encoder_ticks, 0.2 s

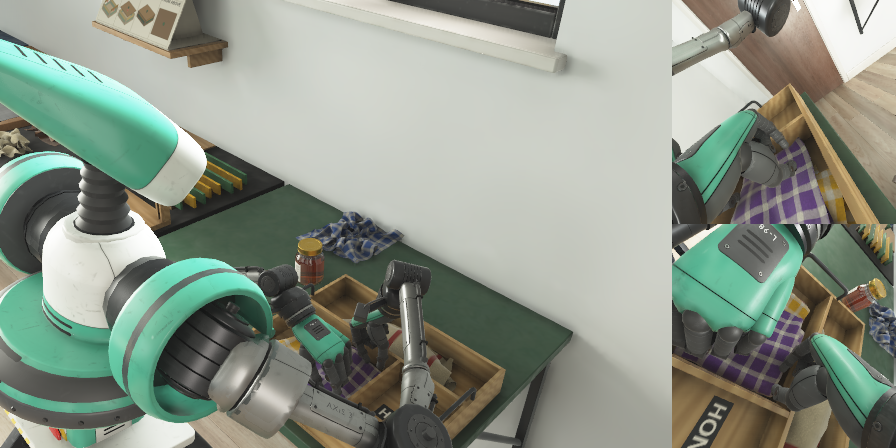R joints 50 46 -49 104 75 -85 -44, 453 -165 51, -1 -28 -96, 4 96 -28, 11, tips 15 29 124, 15 65 126, 6 44 75, -10 40 66, -21 39 60. L joints 40 18 -62 108 59 -56 -25, 331 -163 51, 0 -28 -96, 0 96 -28, 11, tips 15 -29 124, 15 -65 125, 7 -44 74, -10 -41 66, -22 -39 59. Torso joints 238. Base. Camera -250 -698 888, 63 58 -52, 70 -71 5
2617,2571,1495,3226,2899,1086,1547,11,15,29,124,15,65,126,6,44,75,-10,40,66,-21,39,60,2505,2250,1339,3280,2721,1406,1763,11,15,-29,124,15,-65,125,7,-44,74,-10,-41,66,-22,-39,59,238,0,0,2048

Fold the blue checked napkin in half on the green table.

2615,2585,1519,3240,2930,1089,1542,11,15,28,124,15,66,126,6,44,75,-10,40,66,-21,39,59,2532,2236,1339,3292,2708,1358,1805,10,15,-28,124,15,-65,126,6,-43,74,-10,-41,66,-21,-40,59,238,0,0,2048
